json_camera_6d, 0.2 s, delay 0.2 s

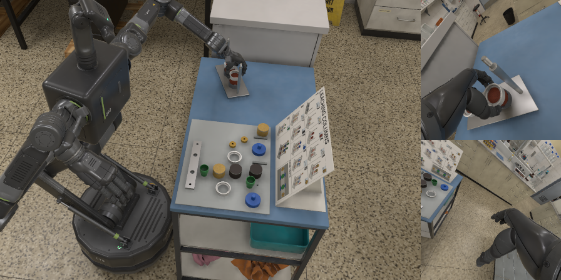R -268 125 1009, -4 65 76, 95 27 -18, 96, tips 15 -12 123, 21 106 124, 4 106 125, -13 107 122, -28 104 102. L 119 -317 1860, -3 65 76, -93 26 -26, 52, tips 16 -13 124, 24 -81 125, 6 -80 125, -10 -43 56, -22 -42 51. Base. Camera 1283, 3 -65 -76
{"right": {"position": [-0.268, 0.125, 1.009], "rotation": [0.322, -0.709, 0.628, 0.946, 0.267, -0.184], "gripper": 0.096, "thumb": [0.015, -0.012, 0.123], "index": [0.021, 0.106, 0.124], "middle": [0.004, 0.106, 0.125], "ring": [-0.013, 0.107, 0.122], "little": [-0.028, 0.104, 0.102]}, "left": {"position": [0.119, -0.317, 1.860], "rotation": [0.369, 0.711, -0.598, -0.929, 0.259, -0.265], "gripper": 0.052, "thumb": [0.016, -0.013, 0.124], "index": [0.024, -0.081, 0.125], "middle": [0.006, -0.080, 0.125], "ring": [-0.010, -0.043, 0.056], "little": [-0.022, -0.042, 0.051]}, "base": [0.000, 0.000, 0.000]}

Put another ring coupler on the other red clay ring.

{"right": {"position": [-0.269, 0.125, 1.009], "rotation": [0.322, -0.709, 0.628, 0.946, 0.267, -0.184], "gripper": 0.096, "thumb": [0.015, -0.012, 0.123], "index": [0.021, 0.106, 0.124], "middle": [0.004, 0.106, 0.125], "ring": [-0.013, 0.107, 0.122], "little": [-0.028, 0.104, 0.102]}, "left": {"position": [0.119, -0.314, 1.863], "rotation": [0.369, 0.712, -0.597, -0.929, 0.260, -0.264], "gripper": 0.038, "thumb": [0.016, -0.028, 0.123], "index": [0.023, -0.072, 0.124], "middle": [0.006, -0.073, 0.123], "ring": [-0.010, -0.043, 0.056], "little": [-0.022, -0.042, 0.051]}, "base": [0.000, 0.000, 0.000]}
